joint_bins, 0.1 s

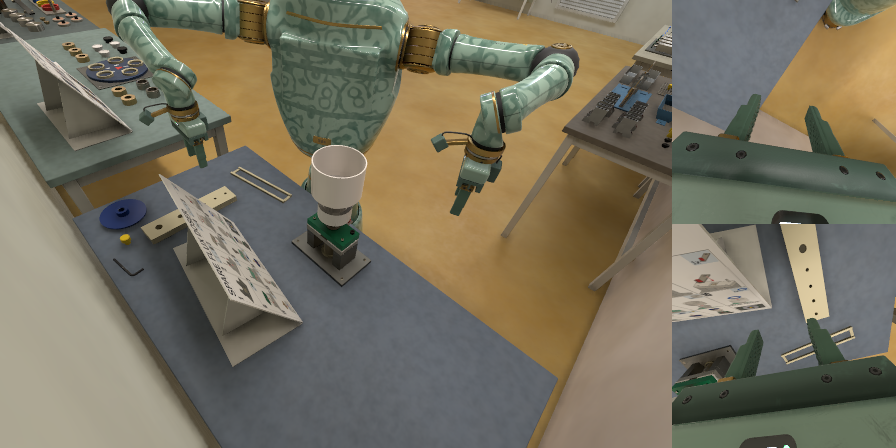R joints 112 61 -118 121 116 -89 118, 400 -280 250, 0 0 -100, -56 -83 0, 56. L joints 122 71 -116 106 -115 106 81, 430 396 326, 0 0 -100, -99 14 0, 56. Torso joints 367. Base. Camera 1022 239 792, -68 -13 -73, -26 96 7

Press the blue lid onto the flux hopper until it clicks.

121 138 128 121 121 133 105 129 128 128 128 128 128 128 128 130 128 128 128 128
